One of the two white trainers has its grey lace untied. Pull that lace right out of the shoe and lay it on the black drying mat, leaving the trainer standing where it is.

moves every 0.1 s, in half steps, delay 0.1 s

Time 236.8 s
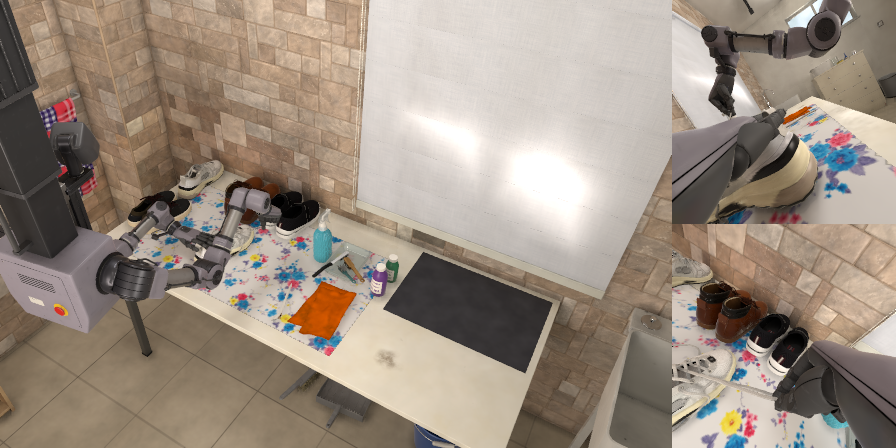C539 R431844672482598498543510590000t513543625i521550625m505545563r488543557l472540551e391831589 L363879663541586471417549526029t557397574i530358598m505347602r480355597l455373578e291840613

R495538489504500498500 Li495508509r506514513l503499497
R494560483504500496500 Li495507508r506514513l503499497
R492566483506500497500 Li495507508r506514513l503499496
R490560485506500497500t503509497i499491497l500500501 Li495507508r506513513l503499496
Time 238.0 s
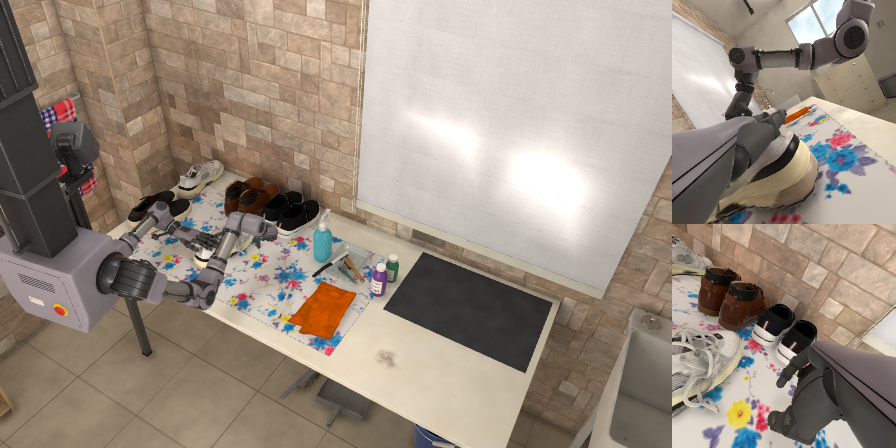C539 R428864670487599509543497590018t515524624i522570625m505543574r489540566l473538559e386844577 L363879663541586471417549526031t557397575i530356597m505347602r480356598l455373578e291840613

R489450527514504500500 Lt495498499i495508509r506513513l503499496
R468442533499508508500t500504500i500498500 Lt494498499i495508509r506513513l503499496
R441458540486510515500t500507500i499495500 Li495508509r506514513l503499497
R417478545480510516500t500505500i499492500 Li495508509r506513512l503499497
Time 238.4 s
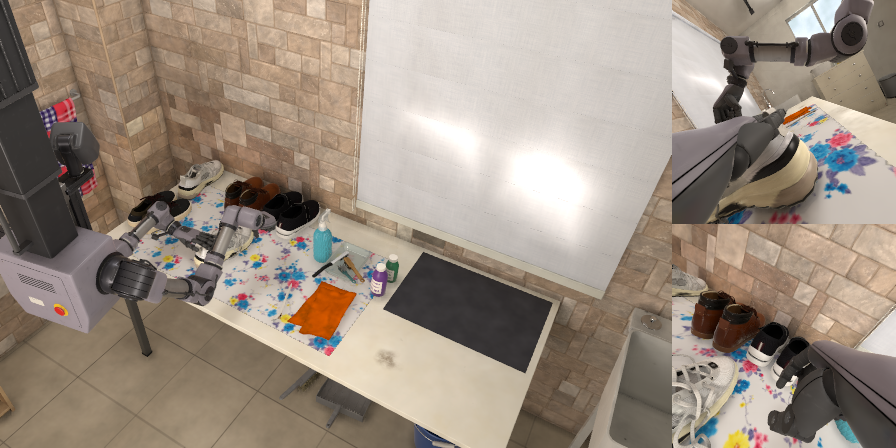C539 R424854677486598517547492588015t515526624i522568625m505543574r489540566l473538559e384843581 L363879663541586471417549526030t556397574i530356596m505347602r480355598l455373578e291840613

R404492550476508516500t500504500i499495500 Lt494498500i495508509r506513512l503499497
R413496545478508514500t500504500i499495500 Li495508509r506513513l503499496
R449498523487504509500i500496500 Li495509509r506513513l503499496
Rt500499500i500499500 Lt494498501i495509509r506513513l503499496
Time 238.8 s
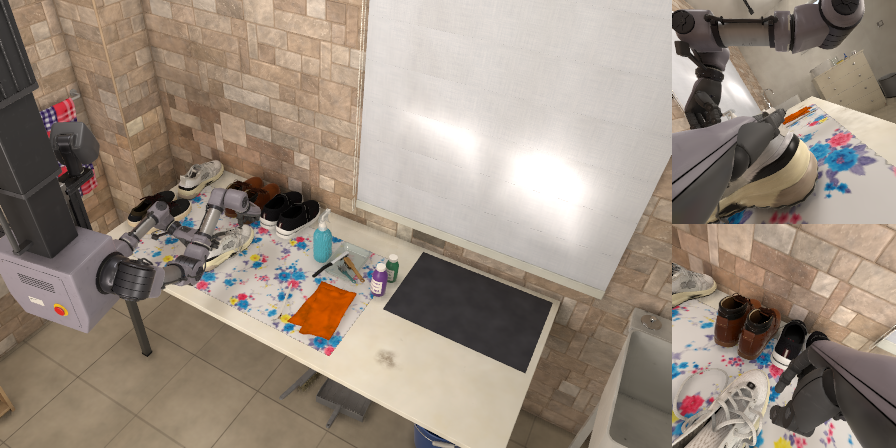C539 R407851686476597503552510585006t515532624i522561626m505543574r489540566l473538559e373833595 L362879663541586471417549526030t556397574i530356596m505347602r480355597l455373579e291840613

Rt500505498i499494498m500500499r500500499 Li495509509r506514513l503499496
Rt500502500i500499500m500501500r500501500 Lt495499501i495508509r506514513l503499496
Rt501505499i500495499 Li495508508r506514513l503499496
Rt501509498i499491497m500500498r500501498l500500498 Li495508508r506514513l503499496
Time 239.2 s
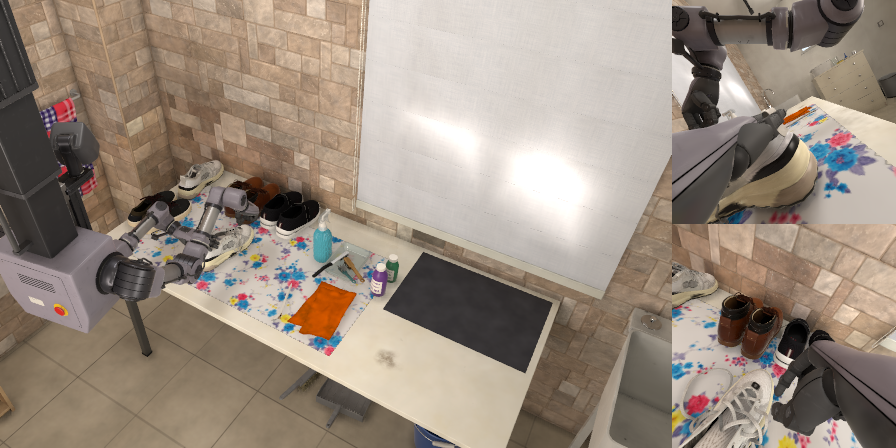C539 R406851686475597503552511585000t515535624i521557625m505544574r489540566l473538559e372831596 L363879663541586471417549526030t556397575i530358598m505347602r480355597l455373578e291840613

R500504498t500499501i500502501m500500501r500499500l500500501 Li495507508r506514513l503499497
Rr500499501l500500501 Lt498499499i495506507r506514513l503499497
Li495506507r506513513l503499497
Ri500502500 Li495507508r506513513l503499496
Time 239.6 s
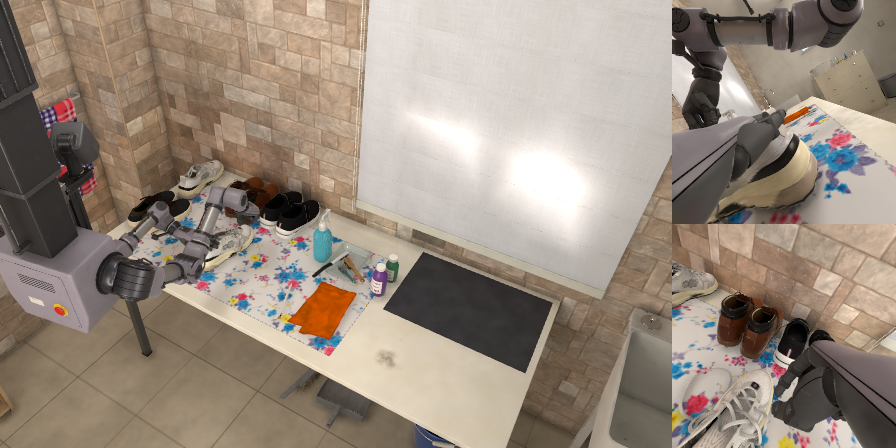C539 R406852686475597503552511585000t515535624i521558626m505544574r489540566l473538560e373831596 L363879663541586471417549526030t557397574i530357597m505347602r480355598l455373579e291840613

Lt498499500i495507508r506513513l503499496
R496504498498502500500 Lt499499500i495507508r506514513l503499496
R478520500492508503500 Li495508508r506514513l503499496
R454542501485516506500 Lt495498500i495508509r506514513l503499496
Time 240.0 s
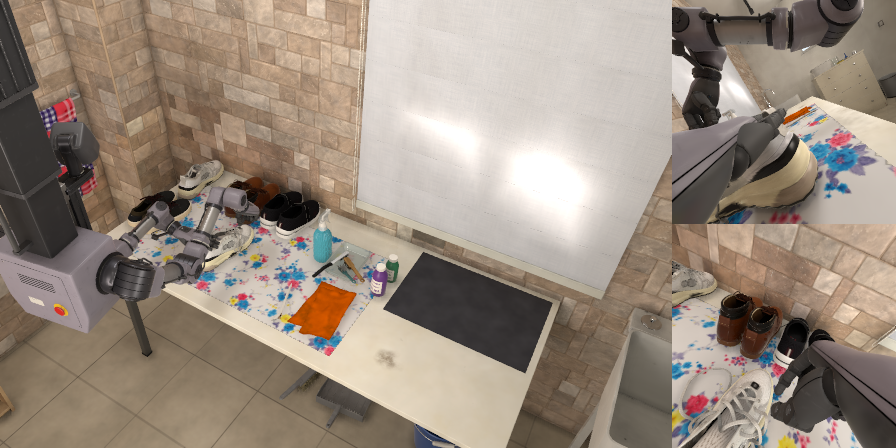C539 R405853686474597501554513583002t515534625i521558625m505544575r489540566l473538560e371831596 L363879663541586471417549526030t558397574i530357597m505347602r480355598l455373579e291840613

R447552502485516506500 Lt494498500i495507508r506514512l503499496
R458552501487512505500 Li495507508r506514513l503499496
R476544501494506503500 Li495508509r506514513l503499497
R488540499 Li495508509r506515514l503499497
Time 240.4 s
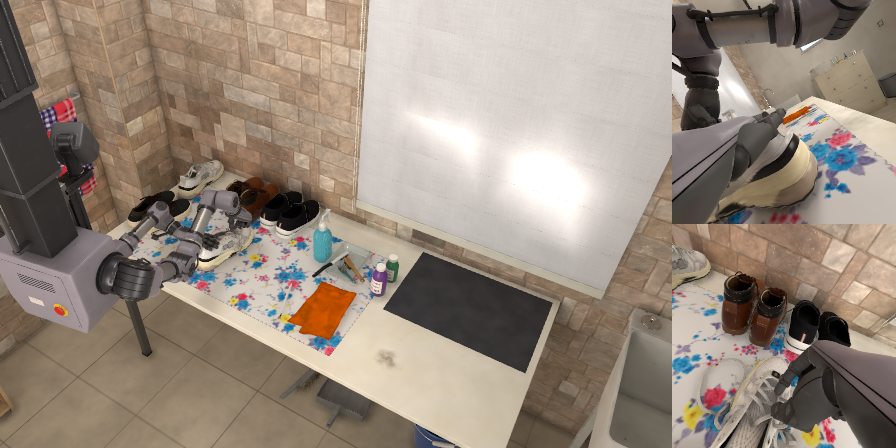C539 R397862687471596495560522577002t515534625i521558625m505544575r489540566l473538560e366831597 L363879663541586471416548526030t557396574i530356596m505347602r480355597l455373578e291840613

R496532498 Li495508509r506515514l503499497
R498524496 Li495508509r506515514l503499497
R498516496 Lt495499501i495508509r506515514l503499497
Li495508509r506515514l503499496
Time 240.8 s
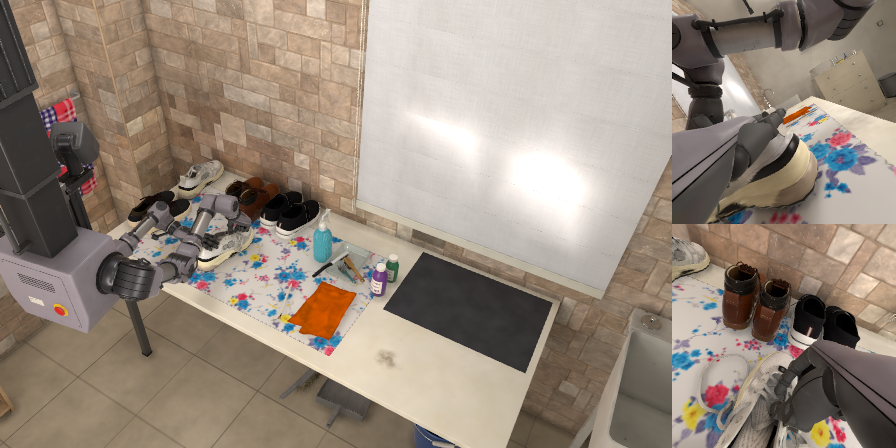C539 R396867687470595495560522577002t517534625i521558625m505544575r489540566l473538560e365832597 L363879663541586471417548526030t557396574i530356596m505347602r480355597l455373579e291840613

Rt497500499 Li495508509r506515514l503499496
Rt498502499 Li495508509r506515514l503499496
Rt498506500i500497501 Li495508509r506515514l503499496
Rt499504500i500496500 Li495509509r506515514l503499496
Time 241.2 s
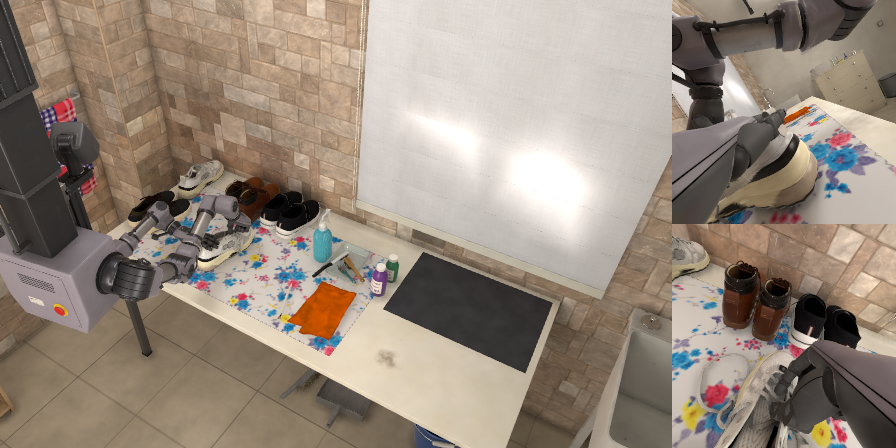C539 R396867687470595496560522577001t516535624i521558625m505544575r489540566l473538560e365832596 L363879663541586471417549526030t556397575i530356597m505347602r480356597l455373579e291840613

Rt499505500i500495500 Li495509509r506515514l503499496
Rt499507499i500494499 Li495508509r506514514l503499496
Ri500495500 Li495508508r506514514l503499496
Rt499507499i500494499 Lt495498499i495507508r506514514l503499496
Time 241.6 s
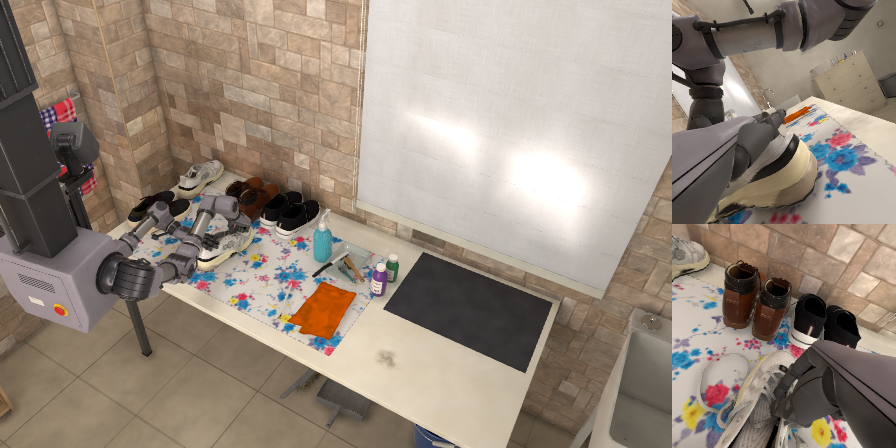C539 R396868687470595495560522577000t516538625i521553626m505544575r489540566l473538560e365832596 L363879663541586471416549526030t556397575i530357597m505347602r480355598l455373579e291840613

Rt499503499i500493498 Li495508508r506515514l503499496
R500502496t499506498i499495498 Lt497499499i495507508r506514513l503499496
Rt500513496i499489496m500500498r500501498l500500498 Li495507508r506514513l503499496
Rt501520493i499483493m500500497r500500497 Lt498499500i495507508r506514513l503499496
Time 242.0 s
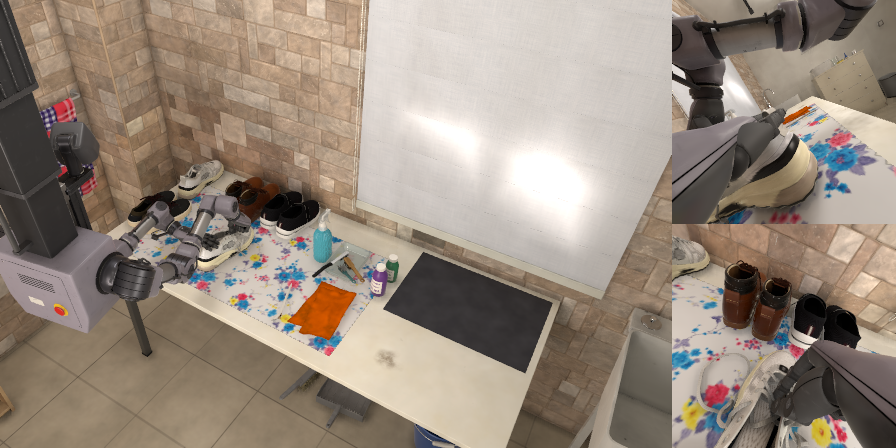C539 R396868687470595495560522577000t516538625i521552626m505544574r489540566l473538559e365832596 L363879663541586471417549526030t557397574i530357597m505347602r480355597l455373578e291840613

Rt501522492i498480491l500500497 Lt499500500i495508508r506514514l503499497
Rm500500497r500500497 Li495508509r506515514l503499497
Rm500500497r500500497l500500498 Lt498500501i495507508r506515514l503499497
Rm500500497r500500497l500500498 Lt500500501i495507508r506514514l503499497
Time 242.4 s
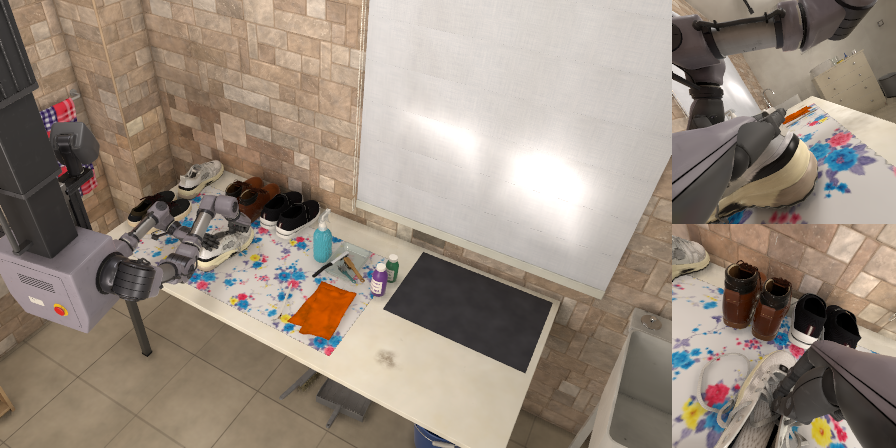C539 R396868687470595495560522577000t516539625i521551626m505544570r489540562l473538556e365832596 L363879663541586471416548526030t557397574i530357597m505347602r480355597l455373579e291840613

Rm500500497r500500497l500500498 Lt494498501i495508508r506515514l503499496
Rm500500497r500501497l500500498 Li495508508r506515513l503499496
Rm500500497l500501498 Lt494498500i495507508r506514513l503499496
Rm500500497r500501498l500501498 Lt497499500i495507508r506515513l503499496
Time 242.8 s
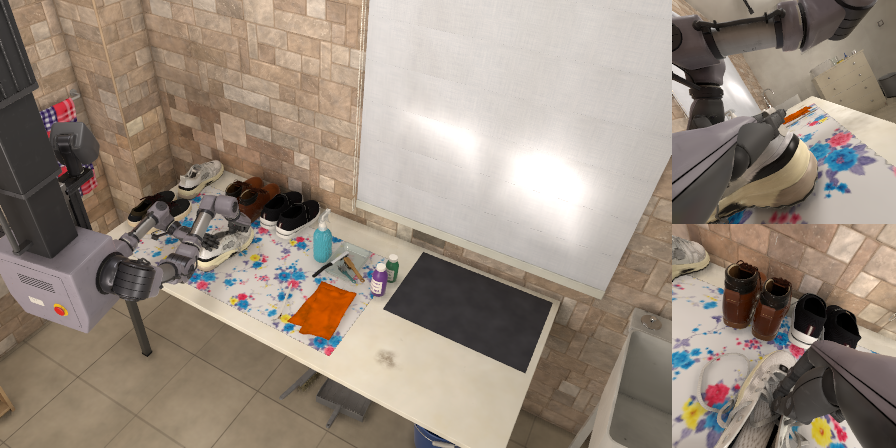C539 R396868687470595495560522577000t516539625i521551626m505544567r488541558l473538554e365832596 L363879663541586471416548526030t556397575i530358598m505347602r480355597l455373578e291840613

R507488495500496500500m500500497r500501498l500501498 Li495507508r506515514l503499497
R513472495500490500500l500501498 Lt497499499i495507508r506515514l503499497
R519458496500486500500m500501498r500501499 Li495507508r506515514l503499497
R521456494500486500500r500501499l500501499 Lt495498500i495507508r506514514l503499497
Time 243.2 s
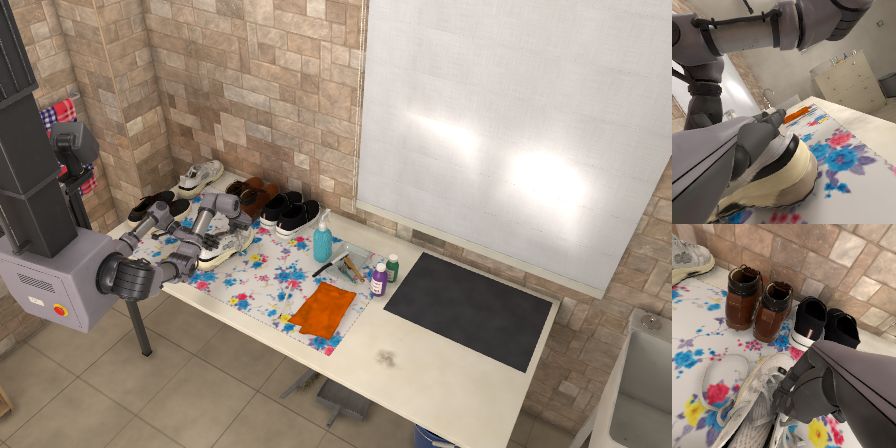C539 R397864687470595494556522580000t516542625i521551626m505544564r488542557l472539552e366831597 L362879663541586471416548526030t557397574i530357597m505347602r480355597l455373579e291840613

R513470493500490500500t503515494i499485493r500501499l500501499 Lt499500500i495507508r506515514l503499496
Rt503509497i499490496 Li495508509r506515514l503499496
Rt504508497i499492496 Lt498499500i495508509r506515514l503499496
Rt504510497i499489496 Lt499500500i495508509r506515514l503499496
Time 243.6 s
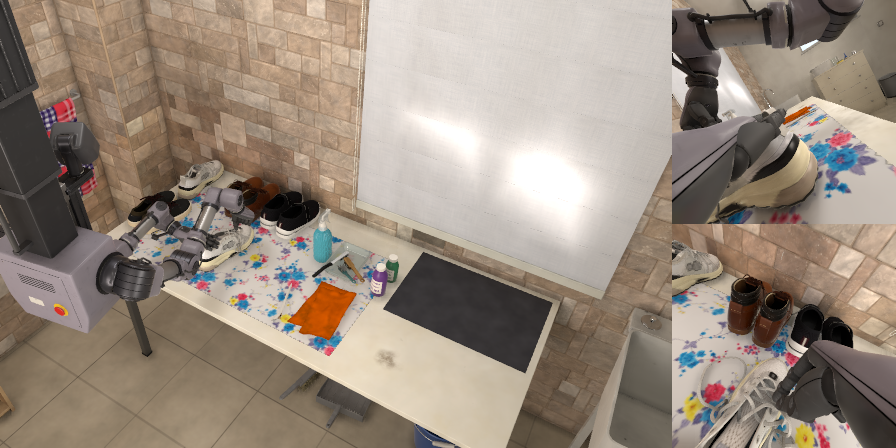C539 R400859687471595493552522583000t512544624i521548625m505545563r488543556l472540551e369829598 L363879663541586471417549526031t557397574i530357597m505347602r480355598l455373579e291840613

Rt505514496i499486494 Lt494497500i495508509r506514514l503499496
Rt505517494i499486493 Lt494498500i495508509r506514514l503499496
Rt504500500i500503501m500499504r500499504l500499503 Li495508509r506515514l503499496
Rm500499507r500498506l501498506 Li495508509r506515513l503499496
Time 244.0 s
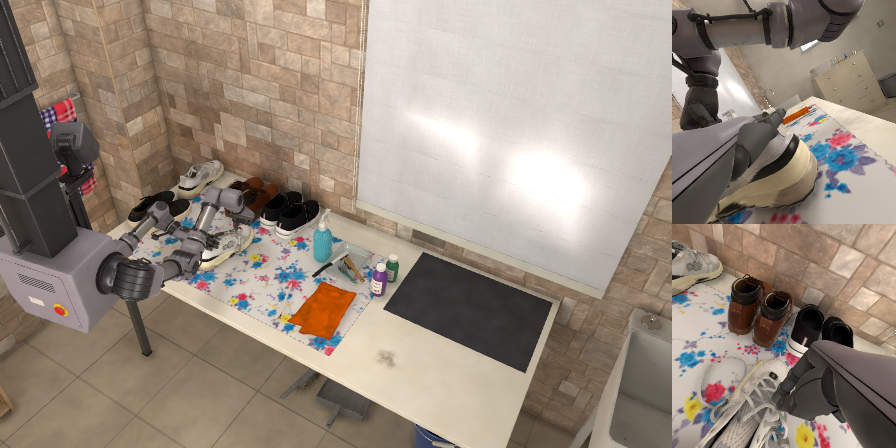C539 R400859687471595493552522583000t511545624i520547625m505545563r488543556l472540551e369829598 L362879663541586471417549526030t556396574i530356596m505347602r480355598l455373578e291840613

Rt505506498i500494498m500499506l500498505 Li495508509r506515513l503499497
Rt503506498i499493497m500500499r500500499l500500499 Lt496499500i495508509r506514513l503499497
R496500498t503504499i500496498m500500498r500501498l500501498 Lt493498501i495509509r506514513l503499497
Rt503503499i500497499m500500499r500501500l500501500 Li495509509r506514513l503499496
